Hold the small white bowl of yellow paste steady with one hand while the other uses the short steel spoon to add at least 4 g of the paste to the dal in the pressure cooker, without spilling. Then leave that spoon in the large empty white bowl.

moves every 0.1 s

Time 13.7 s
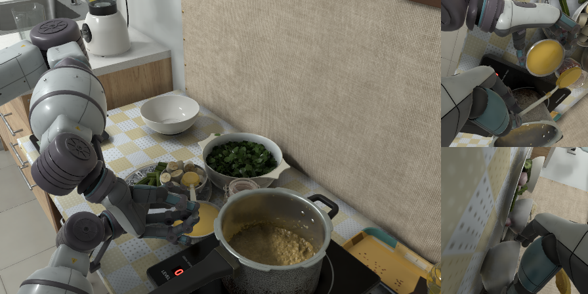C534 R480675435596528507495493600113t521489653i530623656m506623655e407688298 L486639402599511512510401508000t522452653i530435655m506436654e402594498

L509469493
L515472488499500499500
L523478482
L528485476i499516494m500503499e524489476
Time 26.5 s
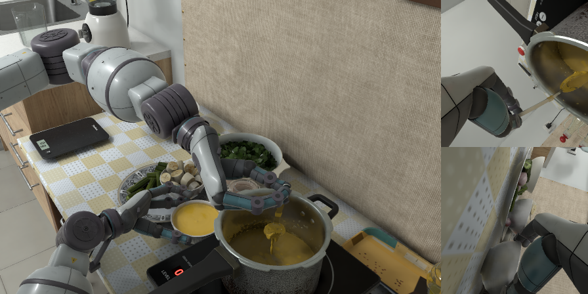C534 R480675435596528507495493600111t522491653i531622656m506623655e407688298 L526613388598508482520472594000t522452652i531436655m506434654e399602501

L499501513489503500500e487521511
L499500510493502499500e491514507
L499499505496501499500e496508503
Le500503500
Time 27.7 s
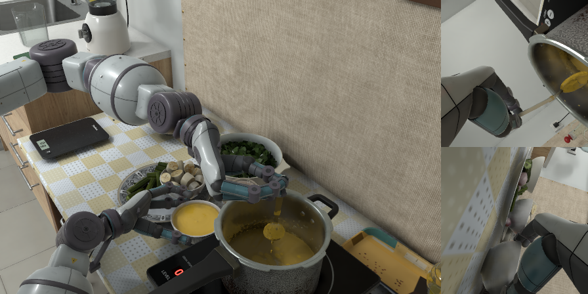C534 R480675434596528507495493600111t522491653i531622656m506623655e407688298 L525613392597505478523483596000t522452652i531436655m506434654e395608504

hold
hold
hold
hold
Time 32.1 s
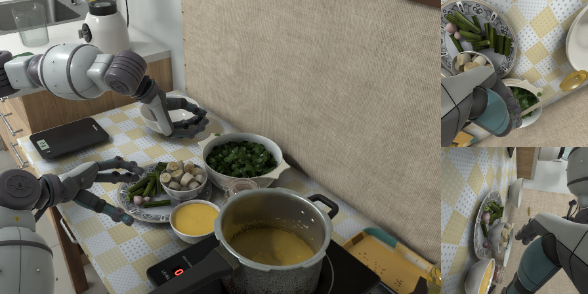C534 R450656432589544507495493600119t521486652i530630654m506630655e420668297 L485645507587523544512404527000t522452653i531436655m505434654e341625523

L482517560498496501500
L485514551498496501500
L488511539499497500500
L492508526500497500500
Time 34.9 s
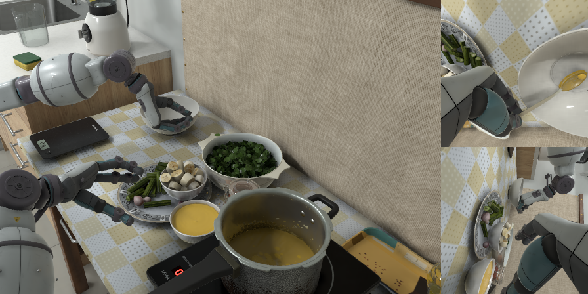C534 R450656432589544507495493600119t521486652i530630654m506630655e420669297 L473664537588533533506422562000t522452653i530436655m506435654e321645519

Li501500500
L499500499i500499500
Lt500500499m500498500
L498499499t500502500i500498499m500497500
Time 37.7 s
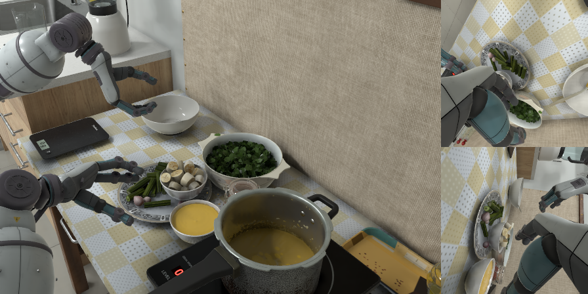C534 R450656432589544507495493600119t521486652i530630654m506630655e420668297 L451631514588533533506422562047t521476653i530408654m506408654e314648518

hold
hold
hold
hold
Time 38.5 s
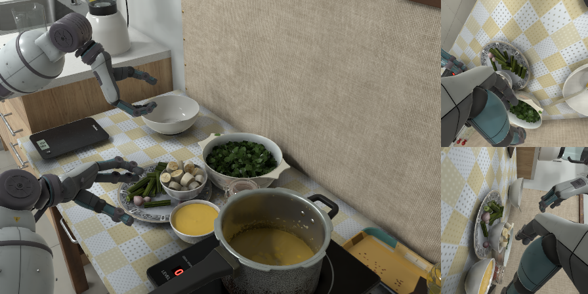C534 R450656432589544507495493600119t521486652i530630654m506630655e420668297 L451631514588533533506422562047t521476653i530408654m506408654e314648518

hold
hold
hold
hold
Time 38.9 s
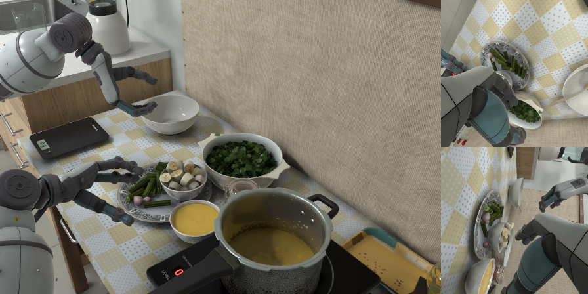C534 R450656432589544507495493600119t521486652i530630654m506630655e420668297 L451631514588533533506422562047t521476653i530408654m506408654e314648518

done
